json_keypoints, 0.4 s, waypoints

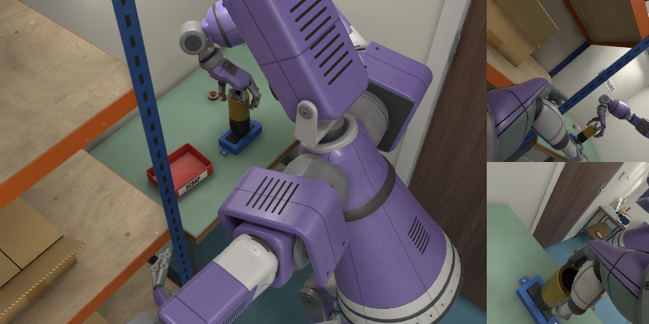R 432 -267 155, 0 1 -100, -98 -21 0, 66, tips 15 6 125, 24 87 126, 6 87 125, -10 40 66. L 230 243 230, 4 -100 -3, -100 -3 -8, 96, tips 15 12 123, 21 -106 124, 4 -106 125, -13 -107 122. Base. Camera -139 626 1170, 34 -54 -77, -86 -50 -3
{"right": {"points": [432.5, -267.8, 275.2, 474.5, -257.8, 155.2, 390.1, -276.4, 155.3], "thumb": [15.2, 5.7, 124.6], "index": [24.0, 87.3, 125.5], "middle": [6.4, 87.0, 125.4], "ring": [-9.9, 40.3, 65.7]}, "left": {"points": [225.2, 362.7, 234.0, 171.9, 240.8, 225.7, 287.5, 244.8, 234.7], "thumb": [15.1, 12.0, 123.1], "index": [21.1, -105.7, 124.2], "middle": [4.0, -106.2, 125.3], "ring": [-12.5, -106.9, 121.5]}, "base": [0.0, 0.0, 0.000]}

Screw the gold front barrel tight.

{"right": {"points": [431.8, -268.1, 274.6, 467.4, -260.1, 154.6, 395.9, -275.6, 154.7], "thumb": [15.2, 14.3, 124.5], "index": [24.0, 78.8, 125.5], "middle": [6.4, 81.9, 125.4], "ring": [-9.9, 40.3, 65.2]}, "left": {"points": [225.4, 362.5, 233.8, 172.0, 240.7, 225.8, 287.6, 244.6, 234.8]}, "base": [-0.2, 0.0, 0.000]}
